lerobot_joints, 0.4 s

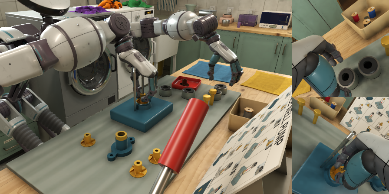R joints 139 50 -86 120 -109 94 -99, 698 -157 1001, -7 2 -100, 97 -23 -7, 8, tips 20 43 152, 33 71 153, 8 72 153. L joints 132 38 -85 79 76 -66 29, 954 175 981, 0 0 -100, -97 25 0, 75, tips 21 -10 153, 33 -105 155, 9 -106 154. Torso joints 276. Camera 988 -890 1374, -32 84 -44, 93 36 1
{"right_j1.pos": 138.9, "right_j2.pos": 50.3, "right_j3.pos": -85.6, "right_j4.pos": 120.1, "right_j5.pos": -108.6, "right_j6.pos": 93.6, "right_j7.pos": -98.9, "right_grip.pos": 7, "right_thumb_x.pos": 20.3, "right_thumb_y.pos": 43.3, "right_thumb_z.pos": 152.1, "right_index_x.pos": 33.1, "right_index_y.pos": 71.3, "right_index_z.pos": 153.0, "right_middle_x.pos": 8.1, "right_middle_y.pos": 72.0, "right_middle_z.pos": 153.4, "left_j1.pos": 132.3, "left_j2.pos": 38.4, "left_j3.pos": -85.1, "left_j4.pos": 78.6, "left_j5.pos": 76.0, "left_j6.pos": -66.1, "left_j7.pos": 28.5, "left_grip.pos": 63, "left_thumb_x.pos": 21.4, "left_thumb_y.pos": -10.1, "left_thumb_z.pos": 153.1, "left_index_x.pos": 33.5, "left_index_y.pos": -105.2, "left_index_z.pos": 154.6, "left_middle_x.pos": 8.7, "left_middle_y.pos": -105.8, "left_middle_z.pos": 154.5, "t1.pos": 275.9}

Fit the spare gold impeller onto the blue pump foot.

{"right_j1.pos": 137.9, "right_j2.pos": 50.6, "right_j3.pos": -86.2, "right_j4.pos": 120.3, "right_j5.pos": -109.0, "right_j6.pos": 92.8, "right_j7.pos": -98.7, "right_grip.pos": 0, "right_thumb_x.pos": 21.3, "right_thumb_y.pos": 49.3, "right_thumb_z.pos": 150.1, "right_index_x.pos": 33.1, "right_index_y.pos": 69.3, "right_index_z.pos": 152.0, "right_middle_x.pos": 8.1, "right_middle_y.pos": 69.0, "right_middle_z.pos": 152.4, "left_j1.pos": 131.4, "left_j2.pos": 38.3, "left_j3.pos": -85.2, "left_j4.pos": 78.6, "left_j5.pos": 75.3, "left_j6.pos": -65.4, "left_j7.pos": 28.7, "left_grip.pos": 55, "left_thumb_x.pos": 21.4, "left_thumb_y.pos": -17.1, "left_thumb_z.pos": 153.1, "left_index_x.pos": 33.5, "left_index_y.pos": -100.2, "left_index_z.pos": 154.6, "left_middle_x.pos": 8.7, "left_middle_y.pos": -100.8, "left_middle_z.pos": 154.5, "t1.pos": 275.3}
